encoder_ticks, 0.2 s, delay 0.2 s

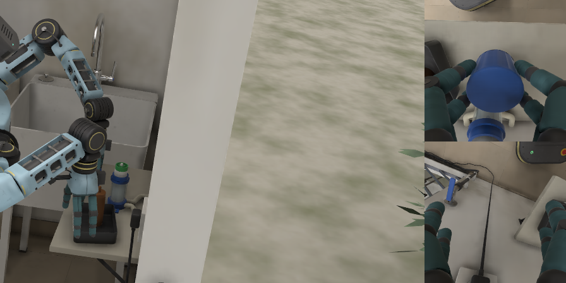R joints 83 115 -50 133 -63 112 115, 243 -403 1046, 0 0 -100, 0 100 0, 112, tips 19 -66 131, 19 66 131, -19 66 131, -19 -66 131. L joints 134 9 -124 106 -49 61 140, 384 1 939, 0 0 -100, 38 93 0, 41, tips 19 29 130, 19 -29 131, -19 -29 131, -19 28 131. Torso joints 623. Base. Camera -143 -1748 1913, 43 81 -40, 90 -39 17
2995,3351,1482,3561,1329,3323,3354,112,19,-66,131,19,66,131,-19,66,131,-19,-66,131,3573,2155,640,3258,1488,2741,3645,41,19,29,130,19,-29,131,-19,-29,131,-19,28,131,623,0,0,2048

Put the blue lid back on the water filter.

2994,3351,1482,3561,1328,3323,3354,112,19,-66,131,19,66,131,-19,66,131,-19,-66,131,3649,2167,705,3142,1588,2903,3663,27,18,16,127,19,-8,125,-19,-9,125,-19,8,125,623,0,0,2048
